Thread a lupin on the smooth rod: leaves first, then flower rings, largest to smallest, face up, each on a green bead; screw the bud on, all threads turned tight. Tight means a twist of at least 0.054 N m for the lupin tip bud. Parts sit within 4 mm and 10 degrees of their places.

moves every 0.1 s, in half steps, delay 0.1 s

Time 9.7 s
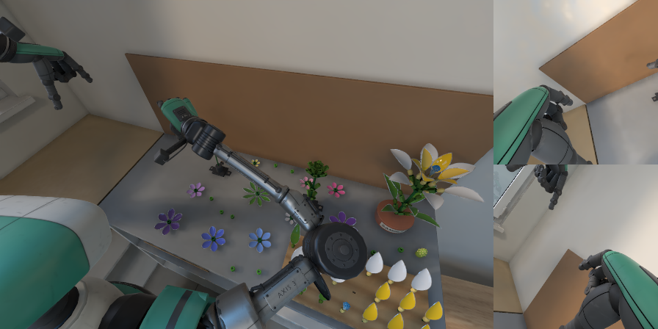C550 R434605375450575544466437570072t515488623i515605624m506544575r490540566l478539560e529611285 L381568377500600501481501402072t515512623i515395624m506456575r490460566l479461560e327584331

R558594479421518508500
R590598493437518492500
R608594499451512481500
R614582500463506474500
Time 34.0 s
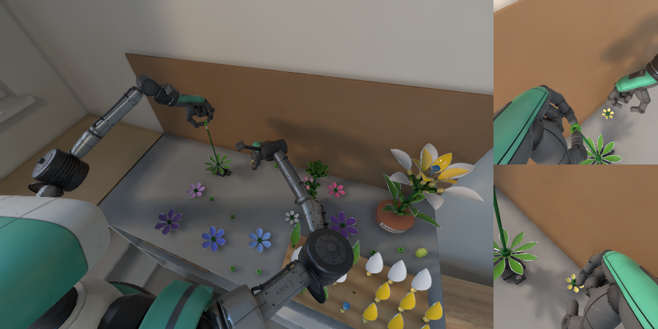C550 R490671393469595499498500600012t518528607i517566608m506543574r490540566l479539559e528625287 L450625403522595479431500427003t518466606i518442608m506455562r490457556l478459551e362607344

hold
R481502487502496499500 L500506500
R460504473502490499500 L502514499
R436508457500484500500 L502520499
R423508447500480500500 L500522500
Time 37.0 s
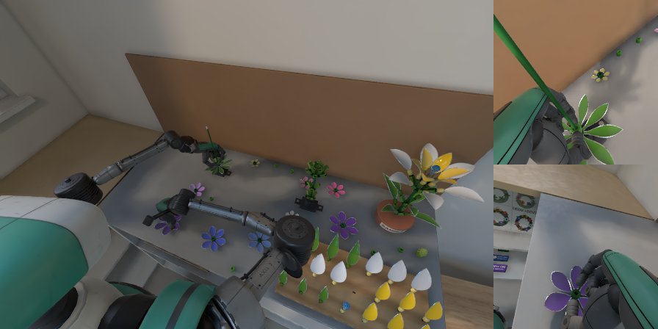C550 R407687341478595479432501573012t518528607i517566608m506543574r490540566l479539559e513637301 L451679403522595479431500428003t518467606i519442608m506455562r490457556l478459551e357632343

R494528515
R498520507501500502500
R500510500
hold
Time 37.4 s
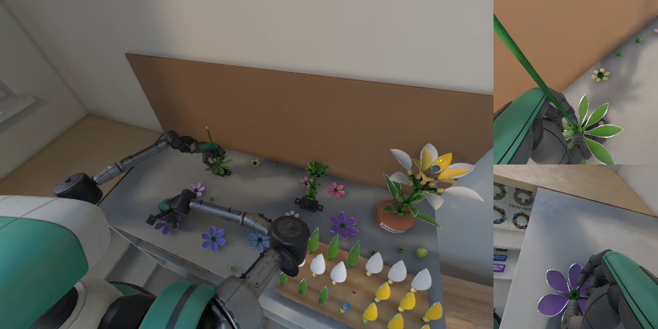C550 R406692343477595479432500573012t518528607i517566608m506543574r490540566l479539559e512639301 L451679403522595479431500428003t518467606i519442608m506455562r490457556l478459551e357632343

hold
R500500500t499503500i500497500
Rt500505500i501494500
hold
Ri501494500
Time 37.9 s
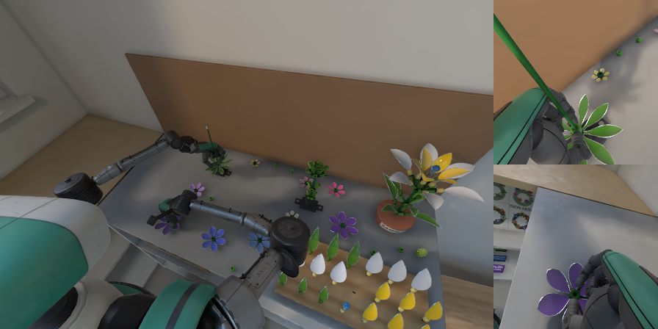C550 R406692343477595479432500573007t518531607i518562608m506543574r490540566l479539559e512639301 L451679403522595479431500428003t518467606i519442608m506455562r490457556l478459551e357632343

Rt500502500i501494500
Ri501494499
Rt500500498i500497497m500500499
Rt500502497i500497496m500500497r500500498l500500498
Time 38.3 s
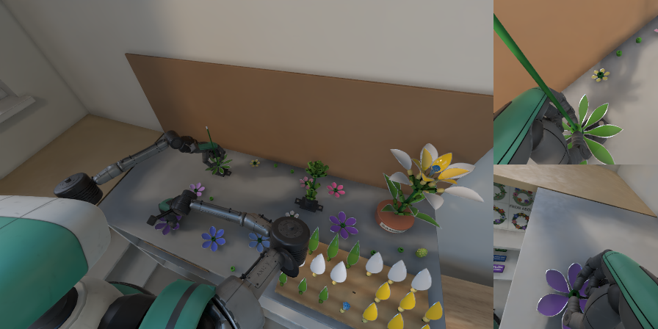C550 R406692343477595479432500573004t518532607i519558609m506544574r490540566l479539559e512639301 L451679403522595479431500428003t518467606i519442608m506455562r490457556l478459551e357632343

Ri500497497r500500497
Rt500506498i501494498m500500497l500500497
Ri501493498m500500497r500500497
Rt500504498i501495498m500500497r500500497l501501498
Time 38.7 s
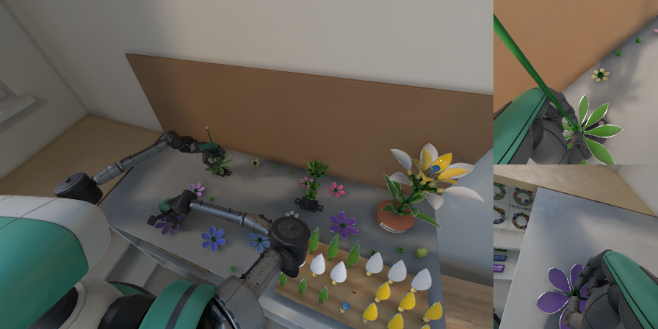C550 R406692343477595479432500573004t518532606i518558608m506544571r490540563l479540557e512639301 L451679403522595479431500428003t518467606i519442608m506455562r490457556l478459551e357632343

Rm500500497r500500497l501501498
Rm500500497l500501498
Rr499501498
hold
R500502500
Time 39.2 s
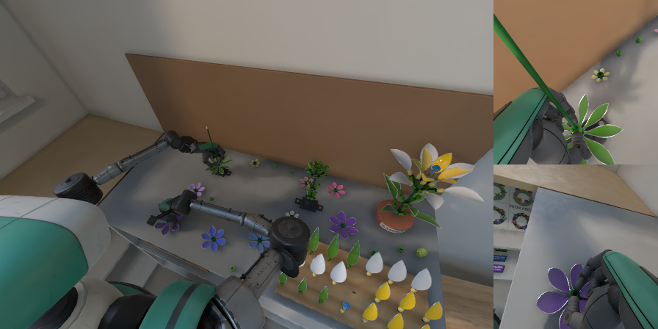C550 R406692343477595479432500573003t518533607i518558608m506544566r490541559l478541554e512639301 L451679403522595479431500428003t518467606i519442608m506455562r490457556l478459551e357632343

Rm500501499r500501499l500500499
Ri501494498
Rt500505497i501494497m500501498r500501499
Ri501493497r500501498l500501499
Rt499506496i501492496m500500498
Rt500508496i502491496r500501498l500501499 Lt500497499i500504498
Ri502491495 Lt500501500i500501500
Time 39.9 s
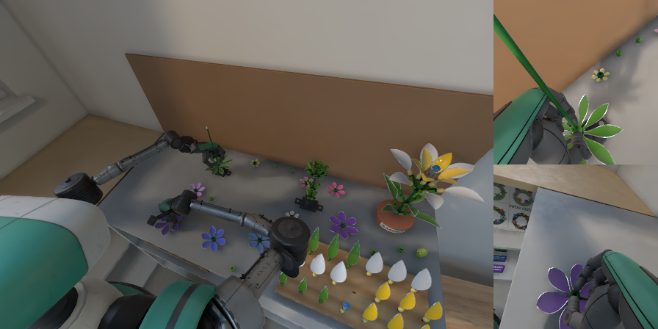C550 R406692343477595479432500573004t518533607i518558608m506545564r490542557l478542552e512639301 L451679403522595479431500428003t518467606i519442608m506455562r490457556l478459551e357632343

Li500499500
Rl501500499 Lt500502500i500498500
Lt500502500i500497500
Lt500503500i500497500
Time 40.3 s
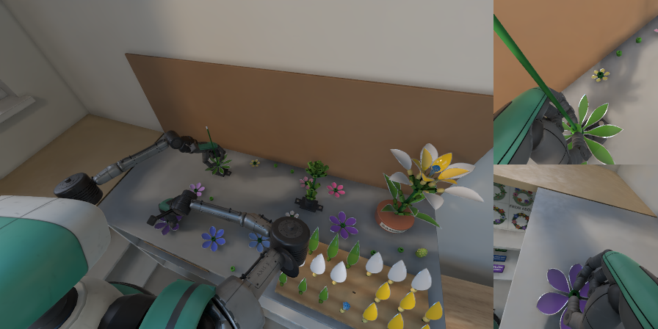C550 R406692343477595479432500573004t518533607i519558608m506545563r490543556l478542551e512639301 L451679403522595479431500428006t518468606i519440608m506455562r490457556l478459551e357632343

Lt499504500i499495500m500501504r500501502l500501502
Lt499502500m500501506r500502506l501502505
Lm500500507r500501505l500501504
Lm500500506r500501503
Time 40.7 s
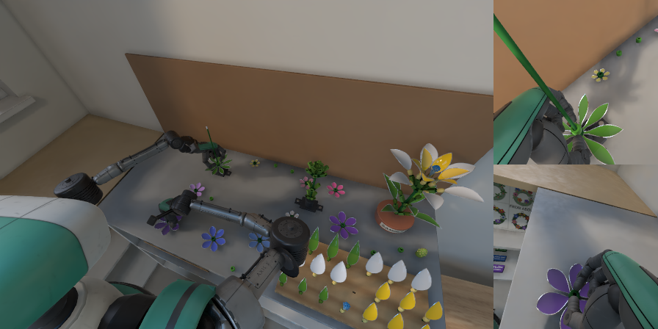C550 R406692343477595479432500573004t518533607i519558608m506545563r490543556l478542551e512639301 L451679403522595479431500428011t517472606i518436608m506456566r490459559l478460554e357632343

Lm500500505r500500502l500500502
Lm500500504r500500502
L495492504r500500502
L485480513m500500501r500500502l500500502
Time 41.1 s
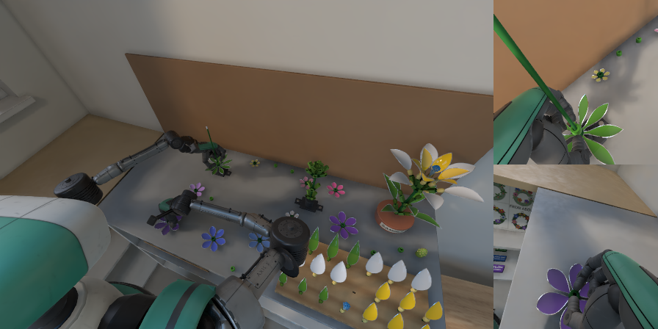C550 R406692343477595479432500573004t518533607i519558608m506545563r490543556l478542551e512639301 L451679403522595479431500428011t517472606i518435608m506456573r490459563l478460557e357632343

R503490503 L467472519r500500502
R505468506 L446474516l501500501
R514438520500504500500t500507496i501492496e509464505 L423478504r500501501l501500501
R528418537500506500500t499504497i500494497 L403482489r500501501
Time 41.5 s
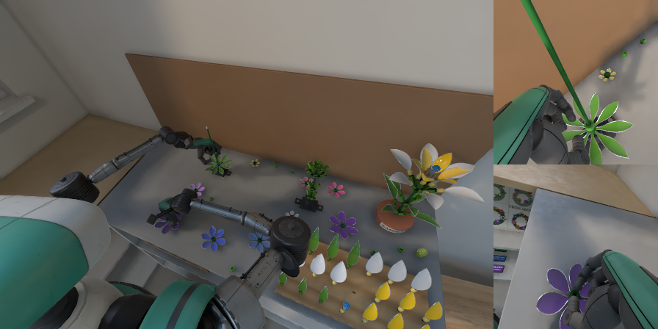C550 R407688344477595479432500573004t518533607i519558609m506545563r490543556l478542551e513636301 L443674406522595479431500427011t517472606i518435608m506456574r490459565l478460559e350631343

R540408552500508500500t499504498i500495498r500500501l500499501 L392486475l500501501
R544410560500508500500m500500501 L389488469e391498471
R546412563499510498500 L390490466e396494464
R546412563499510498500m500500502r500500501l501500501 L391492468e403492458
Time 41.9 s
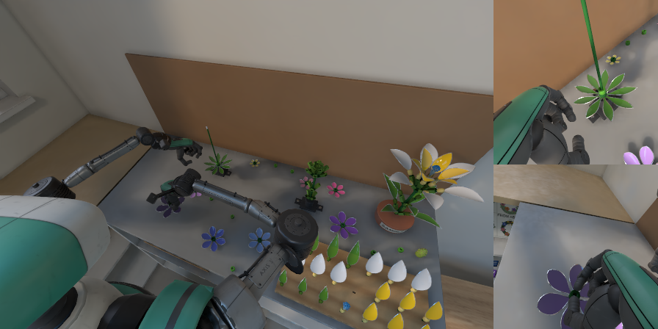C550 R414672353476595481436500577004t517533607i518558609m506545563r490543557l478541551e515629301 L424672402523595480431501427011t517472606i518435608m506456574r490460566l478461560e333631339

R548412562500510500500 L405494469
R548412562500510500500 L426494476
R548414562500510500500 L455496486
R548414564500510500500e489460512 L479498494
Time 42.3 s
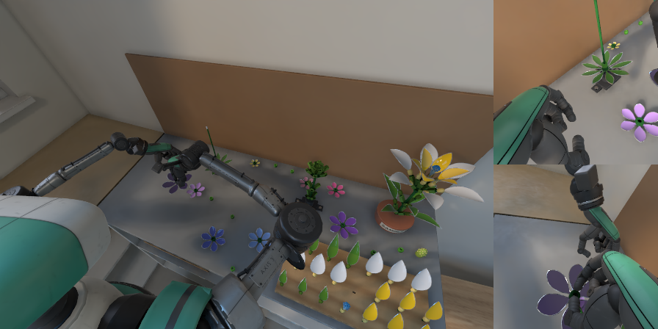C550 R425652368475595482442500582004t517533607i518558609m506545565r490543558l479541552e515621303 L403670396522595480431501427011t517472606i518435608m506456574r490460566l478461560e315630330

R548416564500512500500e487458513
R548414564500512500500e481458515
R550418565500510500500
R554420569502510499500
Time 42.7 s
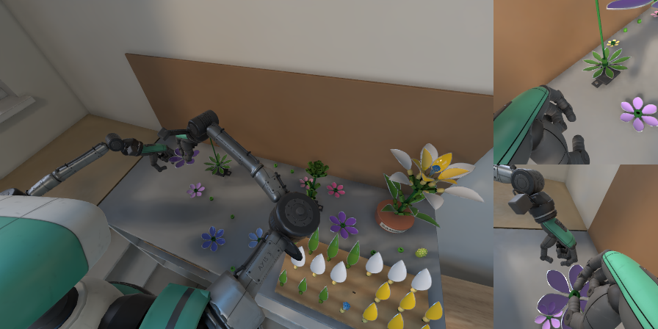C550 R433637379473595483448501585004t517533607i518558609m506545565r490543558l479541552e513614305 L402670395522595479431500427011t517472606i518435608m506456574r490460566l478461560e315630330

R558438574502512499500t501504498i501494497
R562456581502512499500t501505497i501493496m500500499
R558480574500510500500r500500499l500500499
R544502557500508500500t501506496i502492495m500500498
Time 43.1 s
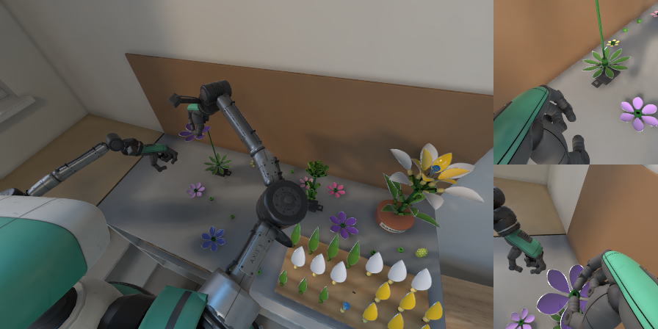C550 R447623396472595486455500589004t518533607i518558609m506545564r490543558l479541552e503607311 L402670395522595479431500428011t517472606i518435608m506456574r490460566l478461560e315629330

R526510535t500507496i502491495
R513508515t500508496r499501499
Rt500505497i501493496l500501499
Rt500503498i501495497
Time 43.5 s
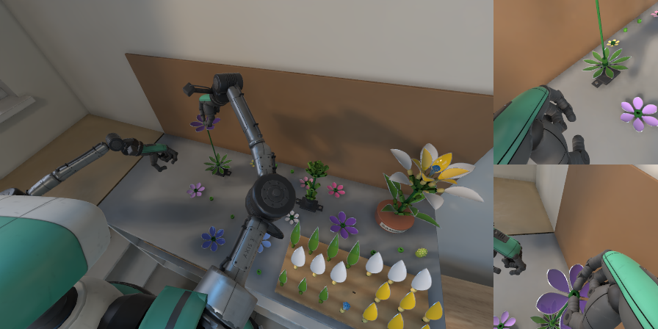C550 R452625403472595486457500590004t518533607i519558609m506545563r490543556l478541551e501607313 L402670396522595479431500428011t517472606i518435608m506456574r490460566l478461560e315629330

R499500498m500500501r500500501l500500501
R499502498r500499501 L502500496
R500508500m500500502 L513502479499504498500
R500516500 L527504457500508500500
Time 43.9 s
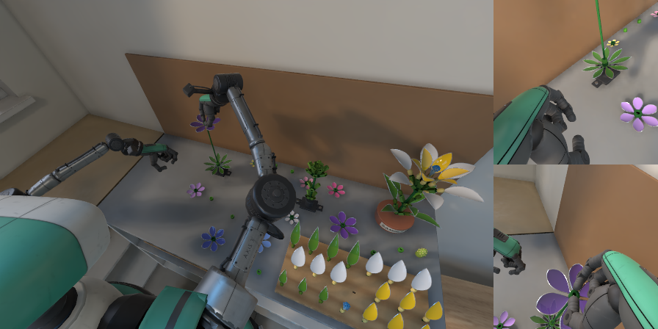C550 R452625403472595487457500591004t518533607i519558609m506545564r490543557l478542552e501608313 L402670395522595479431500428011t517472606i518435608m506456574r490460566l478461560e314629330

R499522498 L544506430500514500500
R499526498e511508494 L555508413500518500500
R502544499 L562510402500520500500
R500564500 L564510401500518500500
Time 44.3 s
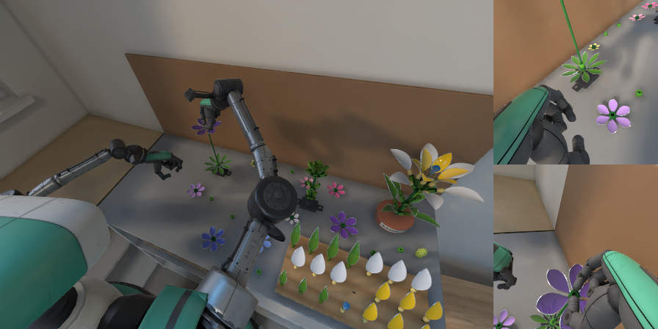C550 R451629403472595486457500590004t518533607i519558609m506545565r490542557l478542552e502609312 L410671383520595477425500434011t517472606i518435608m506456574r490460566l478461560e314630329

R500584500 L562510402499518498500e514506507
R500592500 L562510402499520498500e517504512
R502594499 L562510402500520500500
R500596500 L562512402500520500500
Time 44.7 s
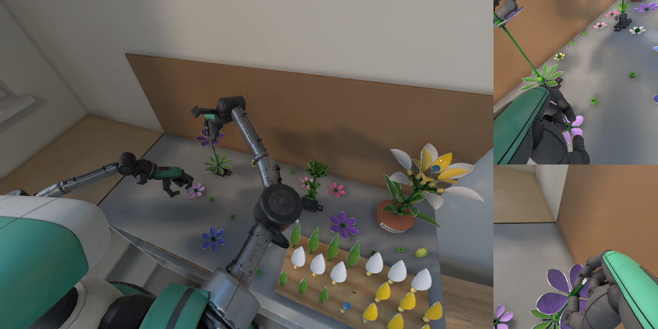C550 R451647403472595487457500590004t518533607i519558609m506545565r490542557l478542552e506619310 L424674361517595475416501446011t517472606i518435608m506456574r490460566l478461560e317632331

R500594500 L562512402498518501500
R500594500e502538490 L562512402498518501500
R500586500e501530492 L564512401500520500500
R502574499 L562512402500520500500
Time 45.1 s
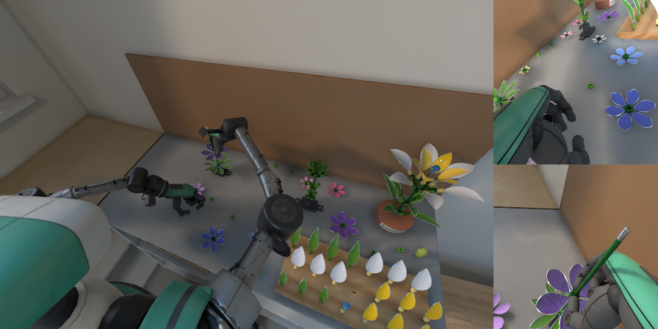C550 R451664402472595486457500590004t518533607i519558609m506545565r490542557l478542552e506626309 L435676343513595473410500455011t517472606i518435608m506456574r490460566l478461560e323635334

R499554498 L561514401499520498500
R500532500 L562514402499518498500
R500514500 L562514402500518500500
L562514402500518500500
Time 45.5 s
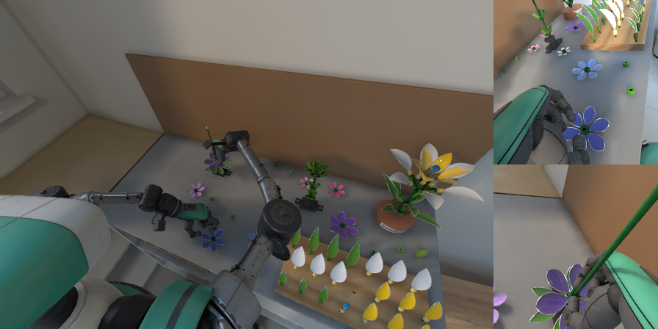C550 R451676402472595487457500590004t518533607i519558608m506545565r490542557l478542552e506630309 L449679321510595470405500470011t517472606i518435608m506456574r490460566l478461560e340641338

Rt499504497i500494497 L561514404500518500500e583518510
Rt500505497m500500499 L557514409500518500500e582514505
Rt500506497i501492496r500501499l501500499 L546510426502516499500
Rt500507497m500500498 L534508446500510500500
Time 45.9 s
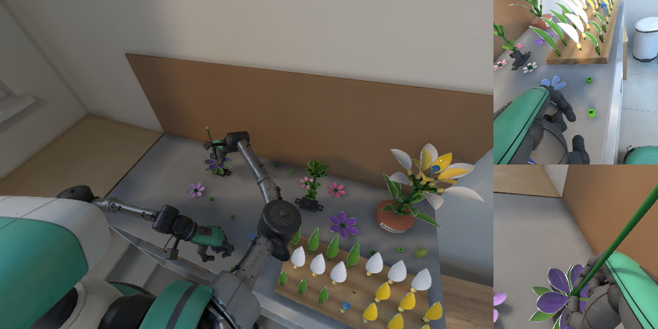C550 R451676402472595487457500590004t518533607i518558608m506545565r490542557l478542552e506630309 L460682304506595470402500481011t517472606i518435608m506456574r490460566l478461560e353643339

Rt500508496i502491496 L518504472500504500500
Ri502491495
L500500500
Rr500500499 L498500501499500498500
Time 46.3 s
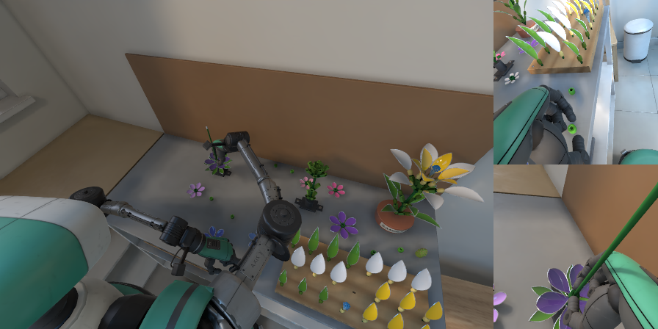C550 R451676402472595487457500590004t518533607i519558608m506545563r490543556l478542551e506630309 L465683297504595470401500485011t517472606i518435608m506456574r490460566l478461560e360645339

hold
hold
L511512507
L520524515
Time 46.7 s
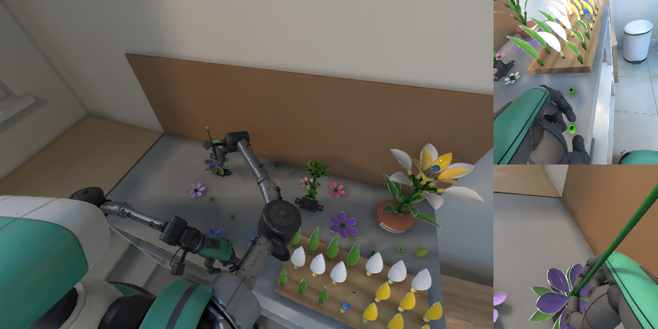C550 R451676402472595487457500590004t518533607i519558608m506545563r490543556l478542551e506630309 L465683297505595469401500485011t517472606i518435608m506456574r490460566l478461560e359645339

L524532517
L521532513
L515528509
L505520503
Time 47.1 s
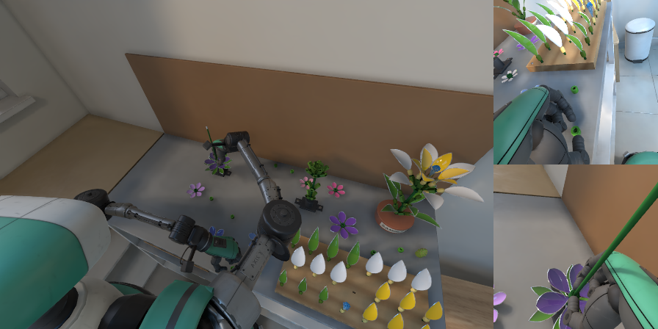C550 R451676402472595487457500590004t518533607i519558608m506545563r490543556l478542551e506630309 L469689299504595469401500486011t517472606i518435608m506456574r490460566l478461560e362647338

L501512502
hold
L500500500
Lt500497500i500503500
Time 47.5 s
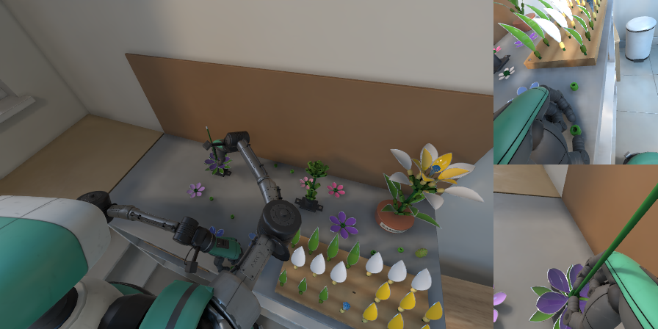C550 R451676402472595487457500590004t518533607i519558608m506545563r490543556l478542551e506630309 L470692300505595469401500486011t517472606i518435608m506456574r490460566l478461560e362649337

Lt500495500i500505500
Li500505500
Li500505500
Lt500498500i501505500
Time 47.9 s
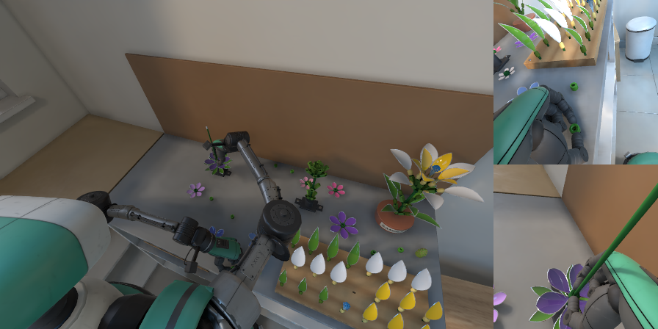C550 R451676402472595487457500590004t518533607i519558608m506545563r490543556l478542551e506630309 L470692300505595469401500486005t517467607i518440608m506456574r490460566l478461560e362649337

Lt500502499i500502499
Lt501499498i501503497m500500499r500499498l501499498
Lt501495497i501505496m500500497r500500497
Lr500500497l501500497
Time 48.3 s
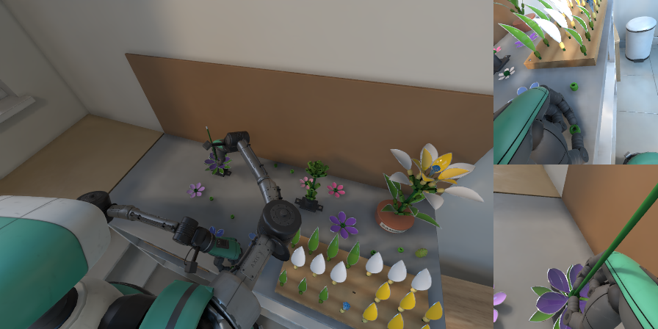C550 R451676402472595487457500590004t518533607i519558608m506545563r490543556l478542551e506630309 L470692300505595469401500486004t518467605i519442607m506456573r490460564l479460558e362649337

Lt500494498i501506498m500500497r500500497l501500497
Lt500494498i501507498m500500497r500500497
Lt500496499i501505499m500500497r500500497l500500498
Lt500498499i501503499m500500497r500500497l500500498
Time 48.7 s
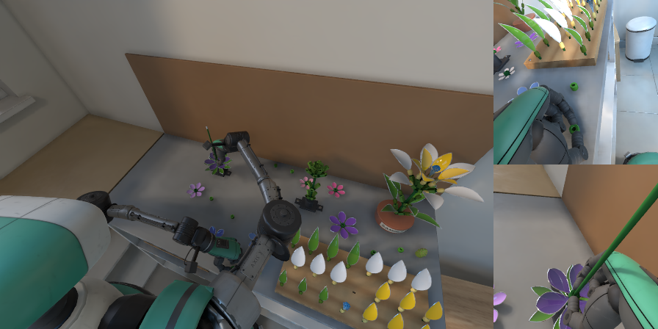C550 R451676402472595487457500590004t518533607i519558608m506545563r490543556l478542551e506630309 L470692300505595469401500485003t518467606i518442608m506456569r490460561l479460555e362648337

Lm500500497l500500498
Li500503498m500500497r500499498l500499498
hold
hold
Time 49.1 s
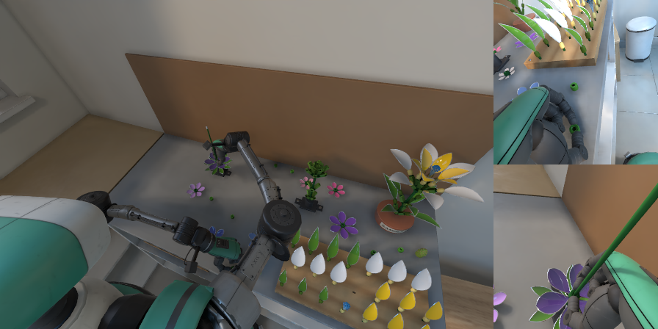C550 R451676402472595487457500590004t518533607i519558608m506545563r490543556l478542551e506630309 L469692300505595469401500486003t518467606i518441608m506456565r490459558l479460553e362648337

Lr499498500
hold
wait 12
Rt500507496i501492496
Rt500503499i500497499
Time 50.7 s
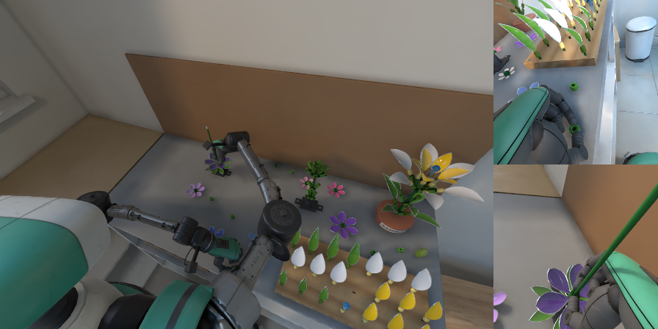C550 R451676402472595487457500590004t518533607i519558608m506545563r490543556l478542551e506630309 L470692300505595469401500486003t518467606i518441608m506456565r490458558l479459553e362648337

Rt500499500i500501500
hold
Rt500498500i500502500
Rt500497500i500503500
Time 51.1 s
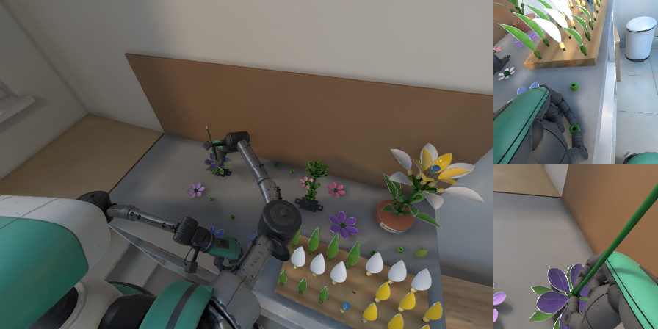C550 R452676402472595487457500590005t518532607i519559608m506545563r490543556l478542551e506631309 L470692300505595469401500486003t518467606i518441608m506456565r490458558l479459553e362649337

Rt500495501i500506500m500500501r500500501
Rt499493502i499508500m500499505r500499502l501498503
Rt499495500i498507499m500500506r500498506l500498505
Ri498505499m500500506r500499504l500499504
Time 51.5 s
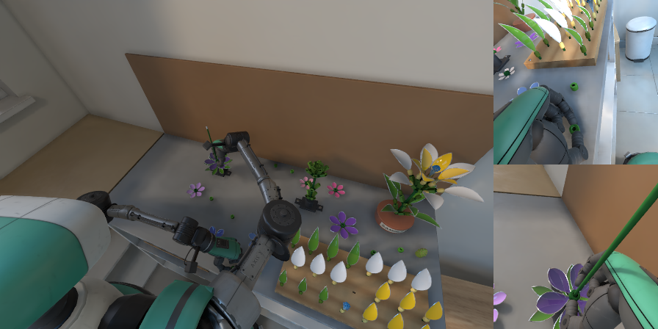C550 R451676402472595487457500590013t518527607i518565608m506544566r490542558l479540553e506630309 L470692300505595469401500486003t518467606i518441608m506456565r490458558l479459553e362648337

Rt499500499i499502500m500500507r500499507l500499506 L498498501
Rt499503499i500498500r500499505 L499482506
Rt500506498i501494499m500500501r500499501l501500501 L497462513500498500500
R509492505t500508497i501491497m500500497r500500497l501501497 L494442536500494500500
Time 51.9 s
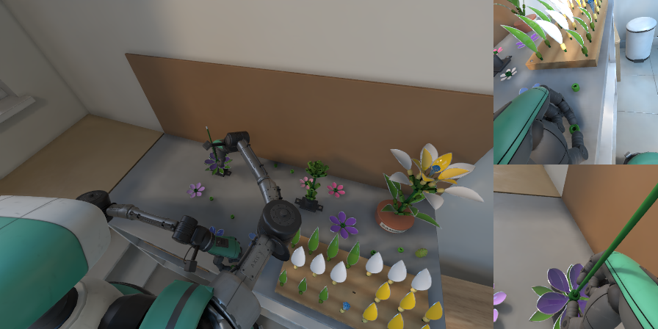C550 R452676402472595487457500590014t517527606i517567607m506544574r490540565l478539559e506630309 L469690301505595469401500485003t518467606i518441608m506456565r490458558l479459553e362648337

R523478509 L487432563500488500500e476458517
R540470501500504500500t500498502i500503502m500500502r500500502l500500502 L483428584500484500500
R554470484500506500500r500500502l500499503 L481430591500482500500
R566472454502510499500i499505502m500500502r500500502l500500502 L481434593500482500500
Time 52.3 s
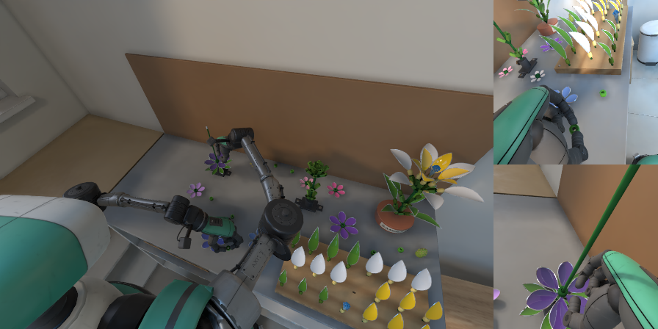C550 R457672403472595487459501591007t518531605i518563607m506544572r490540564l479539558e507629308 L467676314508595470403501477003t518467606i518441608m506456565r490458558l479459553e358641340

R570472427502514499500m500500501r500500502l500500501 L482434595500482500500
R570474409502516499500t500499500e590482408 L482436592498482501500
R568476403499518498500 L481434593500482500500
R568476403499518498500 L480434592500482500500
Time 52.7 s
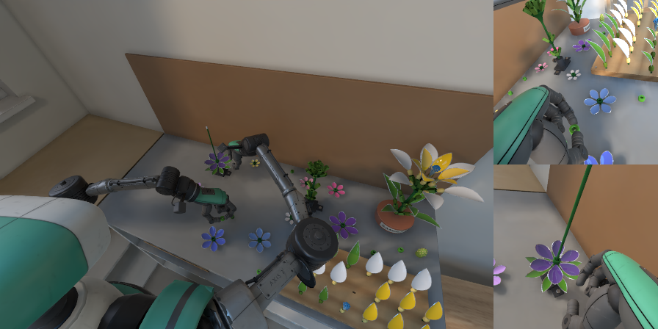C550 R473667386472596492470500595011t518529607i517566608m506544574r490540566l478539560e526626289 L463661335512595471407500463003t518467606i518441608m506456565r490458558l479459553e351633343

R566478404499518498500 L479434595500480500500t499498499i501504498e488460507
R566480404499516498500 L481434593501480502500e492458506
R569482404499518498500 L481434593501482502500e497460505
R572482405499518498500 L481434591500482500500
